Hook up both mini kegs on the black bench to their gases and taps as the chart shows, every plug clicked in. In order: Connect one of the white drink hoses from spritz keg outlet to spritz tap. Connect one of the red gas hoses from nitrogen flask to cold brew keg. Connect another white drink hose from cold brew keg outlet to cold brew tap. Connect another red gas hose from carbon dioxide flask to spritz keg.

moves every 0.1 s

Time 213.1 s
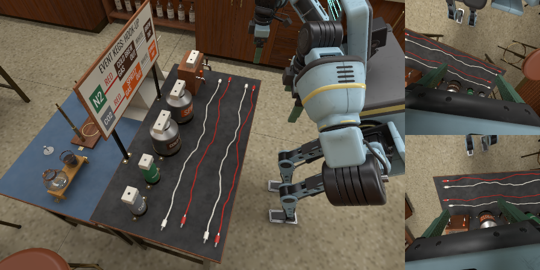C555 R552652457499600500489500401110e590616522 L564634373500600500489500401110e575611303

hold
B501502499
B502507495
B505514489
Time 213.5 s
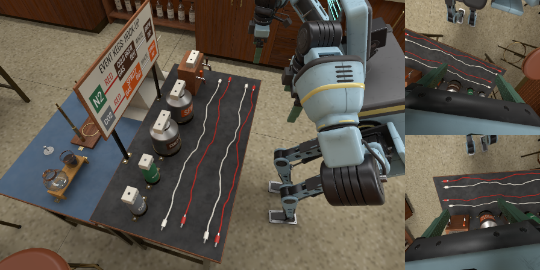C555 R552652457499600500488500401110e590616521 L563634373500600500489500401110e574611302

B507521485
B509526481
B511530478
B512533476
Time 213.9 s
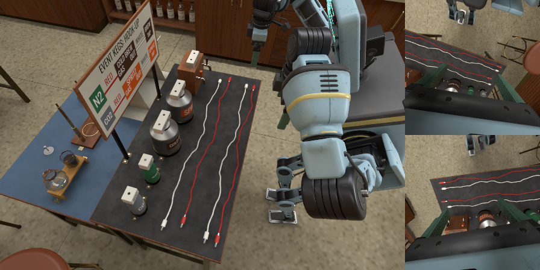C555 R550652450499600500482500402110e592616514 L555634366500600500483500402110e563611296

B512533476
B512532476
B511530478
B509526481
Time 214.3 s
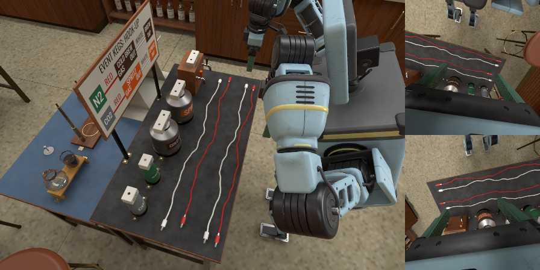C555 R546652444499600500475500403110e593616505 L545634359501600500476500403110e549611289

B507521485
B505515489
B503508494
hold
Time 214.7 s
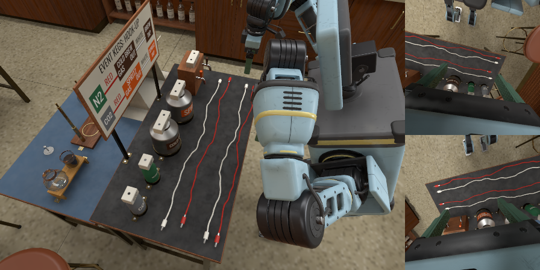C555 R544652441499600500472500404110e593616500 L541634357501600500473500404110e541611286

hold
hold
hold
hold
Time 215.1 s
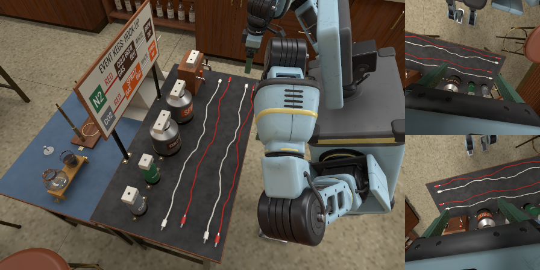C555 R545652442499600500473500404110e593616500 L542634357500600500473500404110e542611286

hold
hold
hold
R500503500e493511502 L500503500e491510504
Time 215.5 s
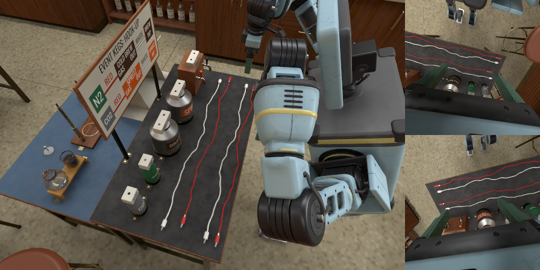C555 R545652442499600500473500404110e593616500 L542634357500600500473500404110e542611286

R499510500500500499500e481533505 L498510500e478527511
R498520501e472551505 L496520501499500499500e478534510
R498525501e472557503 L493529502499500497500e485532505
R500524500e477551501 L494532502499500496500e490529502
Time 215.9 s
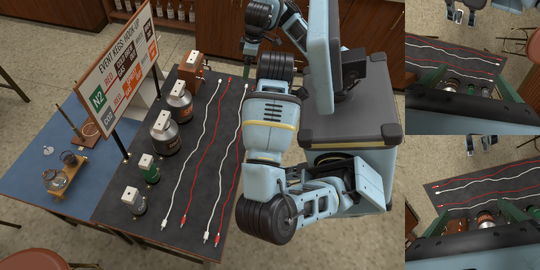C555 R544661442500600499472500404110e583635502 L540644358503600499473500404110e534623289

R501521500e485538500 L495529501499500497500e492527502
R500518500e492526500 L495525501499500497500e493525502
R500518500e496520500 L495524502e493524502
R501517500e497518501 L496523502500500498500e494523502
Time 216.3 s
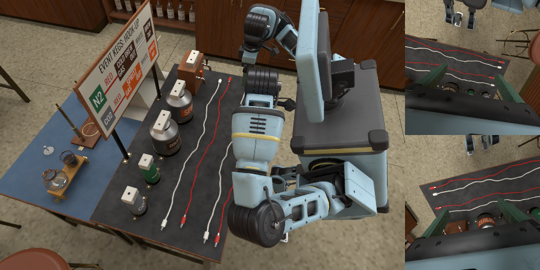C555 R544670442500600500472500404110e578649502 L537656358507600498473500404110e530635290

R501513500501500501500e498515500 L497518501500500498500e496520502
R501505499e499508499 L498509500e498512502
R501500499
hold
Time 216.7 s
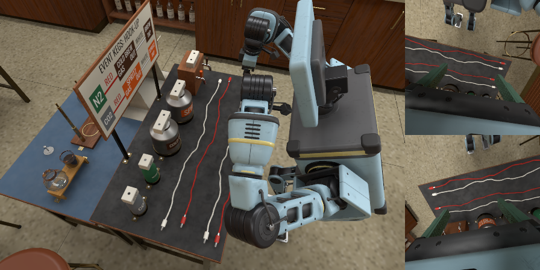C555 R545671442499600500472500404110e578652502 L537659358509600498473500404110e529640291

hold
hold
R496507509501503500460e507500506 L491507496499497500460
R492514519502507501460e515497511 L481514491499494501460
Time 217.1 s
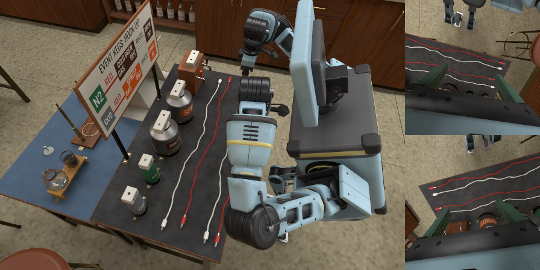C555 R544674444499600502469501405097e579652503 L534661357509600497476499403101e529641290

R487521529503512502460e523494515 L471521486499490502460
R484526536505515503460e526494516 L463527482499487503460
R483529539506517503460e519503514 L459530480498486504460
R483529538506517503468e513511513 L459531480498485504464
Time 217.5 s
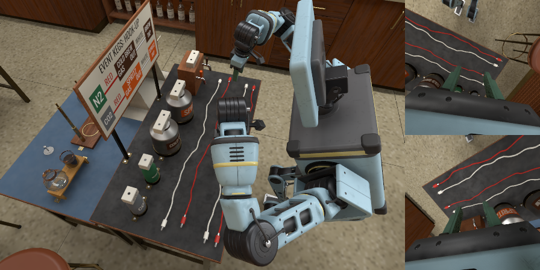C555 R537685460496599510448506415040e588651509 L518673349505600496495496400044e529649283

R484529537505517504500e509513511 L460531481498485503500e506510483
R485527535506517504500 L460531481498484504500e506507486
R487526534506517503500 L461531481498483505500e503511489
R488526532506517503500 L461533481498483504500
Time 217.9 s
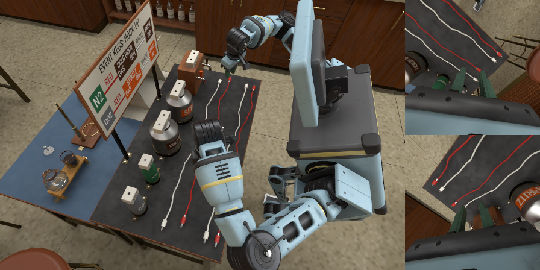C555 R530697475495598519428510432029e591657513 L501687341501600493520494402029e530655277

R488526530506517503500 L461533481498483504500
R489526529506517504500 L463533482498482505500
R491525528506517504500 L466532482498481505500
R492524526506517503500 L468531484498481505500
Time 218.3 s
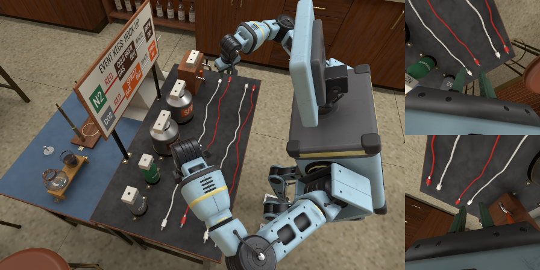C555 R526708488497596529412511454029e592662515 L486701332497599490547492412029e530661274

R492524524506517503500 L470530485498482505500
R492523522506517503500 L472529486498482504500e497507502
R494522521506517503500 L475528487498481504500
R495522519506516503500 L477526488498481505500
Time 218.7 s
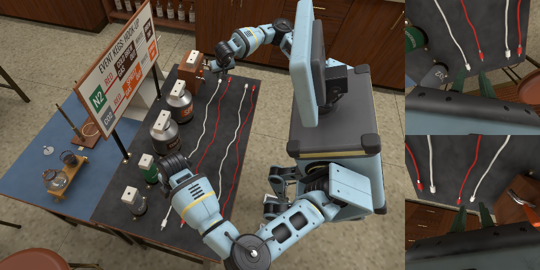C555 R523717496501593536404510476029e590666515 L475712327495599485567493426029e528665275

R496521518506517504500 L480526489498482505500
R496520517505517504500e495505498 L482525489498482504500
R497520515505517503500 L485525490498482504500
R498520513506517503500 L487524492498482505500
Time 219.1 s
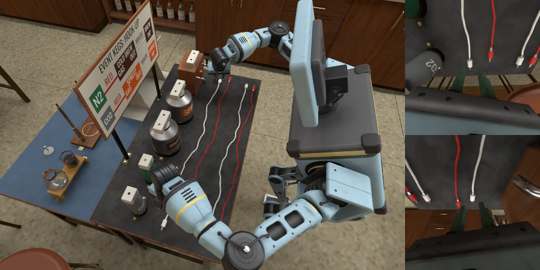C555 R521727505507590543400505505029e588669514 L467725321493598480587496451029e526670277

R500520511506517503500 L490523493497482505500
R500518510506516503500 L492521494498483504500
R501517507504511502500 L495519495499487502500
R501515505502506501500 L497516496499492502500
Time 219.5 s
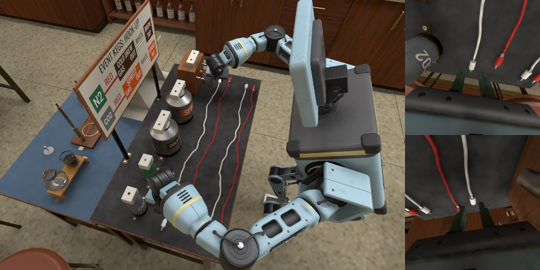C555 R521735508513587548403501525029e584674513 L463734319493597475596499471029e524673279

R501509503501503501500 L499510498
R500503501 L500503500
hold
hold
R501505503500501500500 L500505499
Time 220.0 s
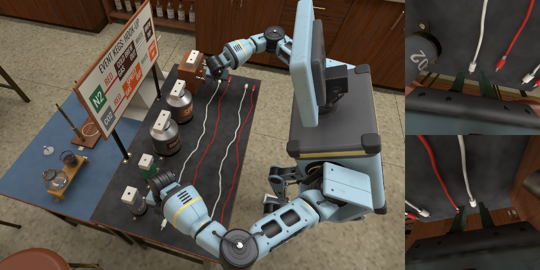C555 R521737509513587548404500527029e584675512 L463736319493597475596500473029e524674280

R502511506500502500500 L500511498500502500500
R502515508500503500500 L500513498
R502516508 L500513498
R503514508 L499512497500501500500
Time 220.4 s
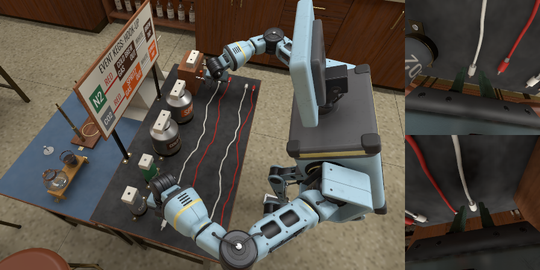C555 R522743512515587547405500530029e585677513 L463741318492596475596500471029e524676279

R503512506499500500500 L499511497
R504508502494500502500 L499510498500501500500
R506504499488500504500 L499509498
R507503498484500505500 L500508498
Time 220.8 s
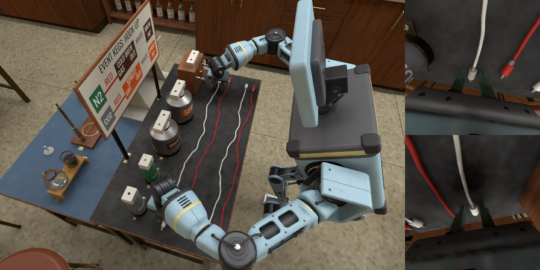C555 R524746513512591540405500530029e589679516 L463745317492596475595500469029e524678279

R507503498484500505500 L500506498
R505503499490500503500 L500505499
R502503500496500500500 L500504499
R501503500
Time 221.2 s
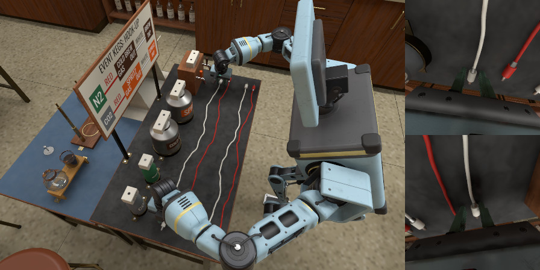C555 R525746513507597525405500530029e595680519 L463747316492596475595500469029e524679279

hold
R501503500500500499470 L500504499500500500470
hold
L498504500
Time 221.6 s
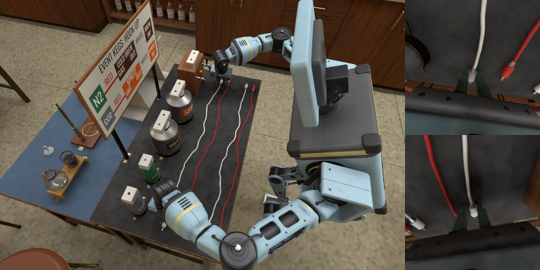C555 R525746513507597525405500530016e595680519 L463747316492597475595500469016e524679279

L498504500500500500500
hold
hold
R500492500 L499494502
